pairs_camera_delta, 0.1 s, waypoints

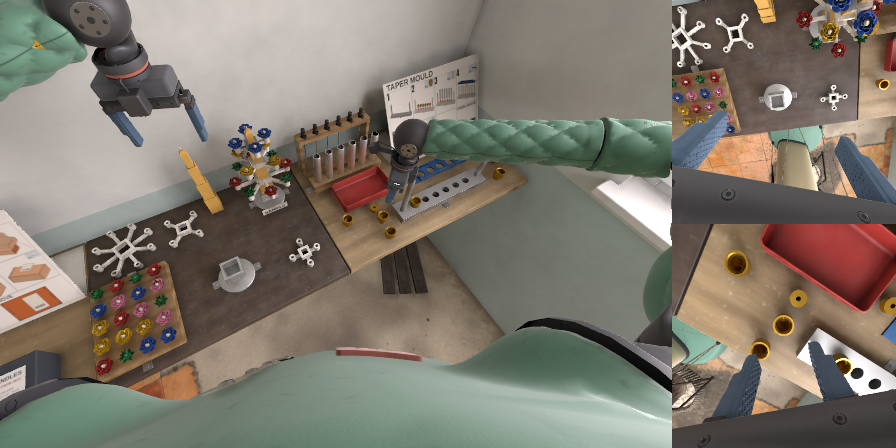R 163 -94 849, -7 50 86, 29 -82 50, 49. L -311 -165 539, 0 52 85, 99 -10 6, 110. Base. Camera 839, 0 -52 -85

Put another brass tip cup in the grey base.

R: position x=-5 y=+44 z=+73 rotation rx=-0.1 ry=+0.3 rz=-0.2 | L: position x=+0 y=+0 z=-1 rotation rx=+0.1 ry=+0.0 rz=+0.0 | base forward=+0 left=+0 turn_left=+0.0
